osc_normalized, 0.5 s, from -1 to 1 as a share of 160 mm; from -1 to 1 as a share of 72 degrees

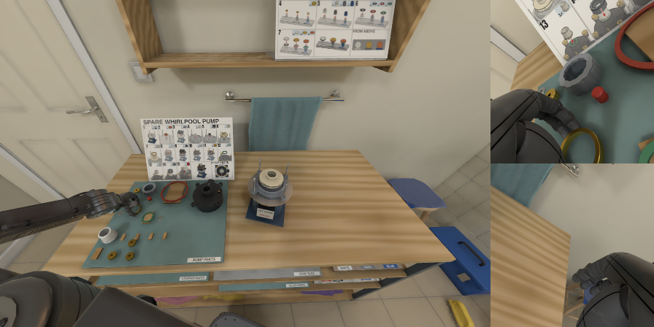R 418 -384 383, 0 0 -100, 100 0 0, 81, tips 13 -10 103, 18 89 104, 3 90 105, -11 90 102, -24 88 86. L 350 578 21, 0 0 -100, -82 -58 0, 44, tips 13 -10 105, 20 -66 106, 5 -67 105, -8 -34 51, -18 -33 46. Base. Head 18 42. Camera 131 26 611, 71 23 -67, 31 -95 0

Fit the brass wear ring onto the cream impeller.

[0.000, 0.000, 0.000, 0.000, 0.000, 0.000, -1.00, 0.000, 0.000, 0.000, 0.000, 0.000, 0.000, 0.000, 0.000, 0.000, 0.000, 0.000, 0.000, 0.000, 0.000, 0.000, 0.131, -0.098, 0.261, -0.002, 0.000, -0.036, 0.27, 0.000, 0.000, 0.000, 0.000, 0.000, 0.000, 0.000, 0.000, 0.000, 0.001, 0.001, -0.016, -0.006, -0.005, -0.017, 0.000, 0.000, 0.000, 0.000, 0.000]
